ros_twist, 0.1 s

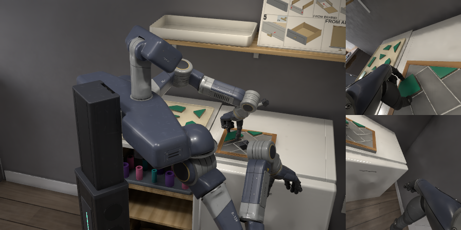R 382 -271 947, 0 0 -100, 100 0 0, 96, tips 15 -12 123, 21 106 124, 4 106 125, -13 107 122, -28 104 102. L 563 169 901, 0 0 -100, -8 -100 0, 29, tips 15 -16 124, 15 -76 125, 7 -45 62, -10 -43 56, -22 -42 50. Base. Camera -509 -1020 1808, 48 75 -46, 84 -54 1

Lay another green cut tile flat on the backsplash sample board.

right_twist: {linear: {x: 0.000, y: 0.000, z: 0.000}, angular: {x: 0.00, y: 0.00, z: 0.00}}
right_gripper: {position: 0.096}
right_thumb: {thumb_x: 0.000, thumb_y: 0.000, thumb_z: 0.000}
right_index: {index_x: 0.000, index_y: 0.000, index_z: 0.000}
right_middle: {middle_x: 0.000, middle_y: 0.000, middle_z: 0.000}
right_ring: {ring_x: 0.000, ring_y: 0.000, ring_z: 0.000}
right_little: {little_x: 0.000, little_y: 0.000, little_z: 0.000}
left_twist: {linear: {x: -0.006, y: 0.003, z: -0.021}, angular: {x: 0.00, y: 0.00, z: 0.04}}
left_gripper: {position: 0.014}
left_thumb: {thumb_x: 0.000, thumb_y: 0.000, thumb_z: 0.000}
left_index: {index_x: 0.000, index_y: 0.000, index_z: 0.000}
left_middle: {middle_x: 0.000, middle_y: 0.000, middle_z: 0.000}
left_ring: {ring_x: 0.000, ring_y: 0.000, ring_z: 0.000}
left_little: {little_x: 0.000, little_y: 0.000, little_z: 0.000}
cmd_vel: {linear: {x: 0.000, y: 0.000}, angular: {z: 0.00}}
